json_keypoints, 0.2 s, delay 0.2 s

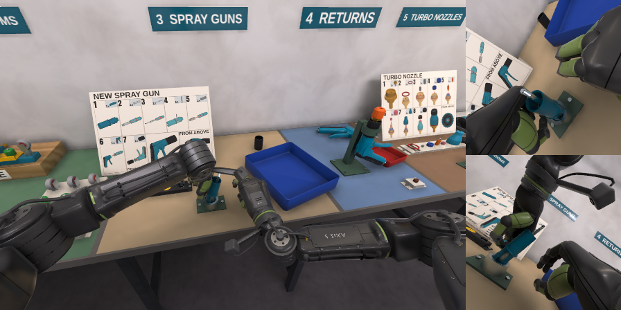R 538 -125 833, 78 10 -62, 61 9 79, 18, tips 15 30 124, 23 63 125, 7 63 125, -10 40 66, -22 39 60. L 551 -13 821, -4 22 -98, -96 27 10, 0, tips 17 -39 106, 19 -52 108, 7 -45 64, -10 -42 57, -22 -41 52. Base. Head -11 35. Camera 109 -19 1283, 80 -16 -58, -20 -98 0
{"right": {"points": [444.4, -136.3, 906.8, 526.5, -126.5, 817.7, 549.9, -123.2, 847.9], "thumb": [15.1, 30.1, 124.4], "index": [23.5, 63.5, 125.4], "middle": [6.6, 63.5, 125.5], "ring": [-9.5, 40.3, 65.8], "little": [-21.7, 39.3, 59.6]}, "left": {"points": [555.3, -39.0, 938.3, 541.2, -10.1, 822.2, 560.3, -15.6, 820.2], "thumb": [16.7, -38.8, 106.3], "index": [19.0, -51.9, 108.1], "middle": [6.8, -44.6, 64.1], "ring": [-9.6, -42.3, 57.3], "little": [-21.8, -41.5, 52.3]}, "base": [0.0, 0.0, 0.000], "head": [-0.199, 0.620]}

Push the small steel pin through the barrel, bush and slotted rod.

{"right": {"points": [444.5, -136.3, 906.7, 526.6, -126.5, 817.6, 550.0, -123.3, 847.9], "thumb": [15.1, 30.1, 123.8], "index": [23.6, 63.5, 125.0], "middle": [6.6, 64.0, 125.0], "ring": [-9.5, 40.4, 65.9], "little": [-21.5, 39.4, 59.6]}, "left": {"points": [552.8, -39.7, 938.2, 538.8, -12.4, 821.7, 558.3, -16.4, 820.2], "thumb": [18.8, -42.8, 104.3], "index": [19.9, -47.6, 105.4], "ring": [-9.7, -42.5, 57.1], "little": [-21.5, -41.5, 52.4]}}
